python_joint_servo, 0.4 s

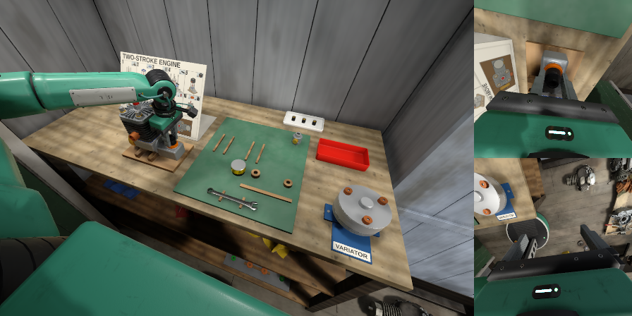R joints 150 83 -128 124 -72 104 -139, 397 -423 254, 0 0 -100, 0 -100 0, 110. L joints 114 69 -122 109 -91 83 -52, 525 446 93, 0 13 -99, -100 -1 0, 33. Torso joints 577. Base. Head 22 46. Camera 128 30 548, 64 26 -73, 37 -93 0
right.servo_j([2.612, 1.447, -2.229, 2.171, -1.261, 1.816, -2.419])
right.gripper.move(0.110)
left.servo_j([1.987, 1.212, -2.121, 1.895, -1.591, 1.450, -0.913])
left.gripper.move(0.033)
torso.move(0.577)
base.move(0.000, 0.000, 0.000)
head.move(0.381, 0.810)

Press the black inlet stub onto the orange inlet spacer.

right.servo_j([2.610, 1.443, -2.230, 2.169, -1.260, 1.813, -2.419])
left.servo_j([1.970, 1.210, -2.124, 1.890, -1.600, 1.434, -0.913])
left.gripper.move(0.000)
head.move(0.379, 0.810)
